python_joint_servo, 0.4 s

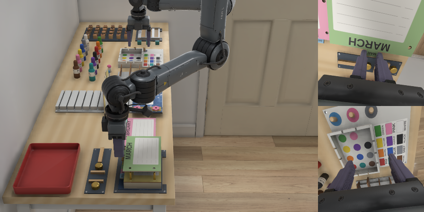R joints -22 -9 16 115 0 -93 -108, 289 -305 91, 0 4 -100, -100 0 0, 75. L joints -6 -6 42 101 -21 -92 -21, 310 453 75, 0 0 -100, -1 100 0, 21. Torso joints 678. Base. Camera 184 1458 872, 1 -84 -54, -100 -1 1
right.servo_j([-0.377, -0.154, 0.277, 2.013, -0.003, -1.619, -1.883])
right.gripper.move(0.075)
left.servo_j([-0.100, -0.109, 0.740, 1.755, -0.373, -1.609, -0.368])
left.gripper.move(0.021)
torso.move(0.678)
base.move(0.000, 0.000, 0.000)

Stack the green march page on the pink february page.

left.servo_j([-0.221, -0.125, 0.482, 1.849, -0.312, -1.598, -0.180])
left.gripper.move(0.000)
